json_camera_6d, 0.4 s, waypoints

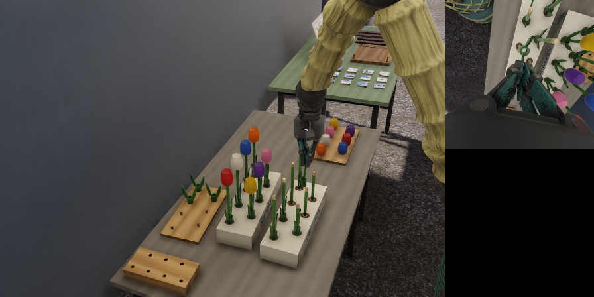R 263 31 1392, 5 85 53, -90 -18 39, 3. Base. Camera 1043, -5 -85 -53
{"arm": {"position": [0.263, 0.031, 1.392], "rotation": [-0.425, 0.495, -0.758, -0.904, -0.184, 0.387], "gripper": 0.003}, "base": [0.000, 0.000, 0.000]}

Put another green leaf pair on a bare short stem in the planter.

{"arm": {"position": [0.272, 0.032, 1.397], "rotation": [-0.424, 0.495, -0.758, -0.904, -0.183, 0.387], "gripper": 0.000}, "base": [0.000, 0.000, 0.000]}
